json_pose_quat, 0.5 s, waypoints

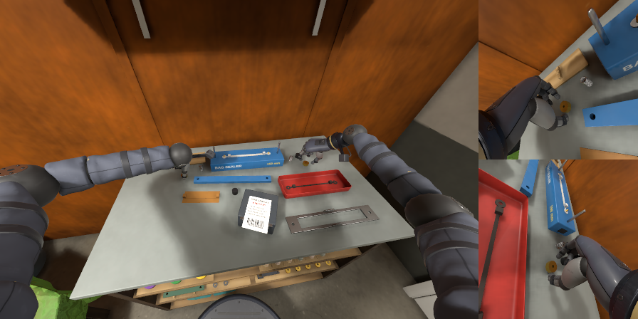R 679 -320 33, 19 -3 -98, 39 92 5, 24, tips 15 20 124, 15 74 126, 7 43 74, -10 40 66, -22 39 59. L 603 243 34, -2 20 -98, -94 -34 -5, 24, tips 15 -20 124, 15 -74 126, 6 -44 74, -10 -40 66, -21 -39 60. Base. Head 0 43. Camera 133 0 548, 73 0 -68, 0 -100 0
{"right": {"position": [0.679, -0.320, 0.033], "rotation": [0.098, 0.203, 0.974, 0.005], "gripper": 0.024, "thumb": [0.015, 0.020, 0.124], "index": [0.015, 0.074, 0.126], "middle": [0.007, 0.043, 0.074], "ring": [-0.010, 0.040, 0.066], "little": [-0.022, 0.039, 0.059]}, "left": {"position": [0.603, 0.243, 0.034], "rotation": [0.076, -0.817, 0.568, 0.065], "gripper": 0.024, "thumb": [0.015, -0.020, 0.124], "index": [0.015, -0.074, 0.126], "middle": [0.006, -0.044, 0.074], "ring": [-0.010, -0.040, 0.066], "little": [-0.021, -0.039, 0.060]}, "base": [0.000, 0.000, 0.000], "head": [-0.001, 0.751]}

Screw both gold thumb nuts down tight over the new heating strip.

{"right": {"position": [0.679, -0.320, 0.018], "rotation": [0.098, 0.204, 0.974, 0.005], "gripper": 0.022, "thumb": [0.015, 0.022, 0.124], "index": [0.015, 0.071, 0.126], "middle": [0.006, 0.043, 0.073], "little": [-0.021, 0.039, 0.059]}, "left": {"position": [0.603, 0.242, 0.019], "rotation": [0.074, -0.816, 0.570, 0.060], "gripper": 0.022, "thumb": [0.015, -0.022, 0.124], "index": [0.015, -0.071, 0.126], "middle": [0.006, -0.043, 0.074]}, "base": [0.000, 0.000, -0.001], "head": [0.001, 0.751]}
